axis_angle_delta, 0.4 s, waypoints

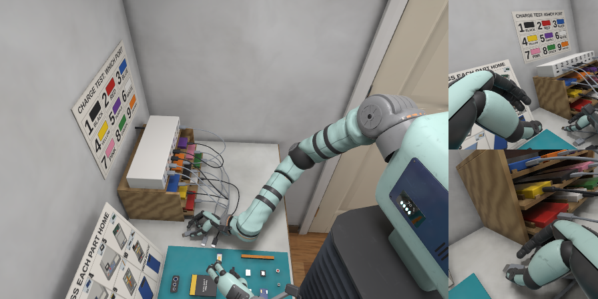R 523 -286 25, 85 16 -50, 19 -98 0, 10, tips 12 23 104, 13 55 105, 5 37 63. L 453 -66 208, 3 -72 -69, -78 42 -47, 26, tips 13 -20 104, 18 -58 105, 4 -58 105. Base. Camera 509 192 875, -14 -69 -71, -98 19 0

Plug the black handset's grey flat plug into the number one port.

right position: 0.0 -0.2 -1.9; gripper: 1.1; thumb: 0.0 -0.1 0.0; index: 0.0 0.1 0.0; middle: 0.0 0.0 0.0
left position: 0.0 0.0 0.0; gripper: 2.6; thumb: 0.0 0.0 0.0; index: 0.0 0.0 0.0; middle: 0.0 0.0 0.0
base: 0.0 0.0 0.0
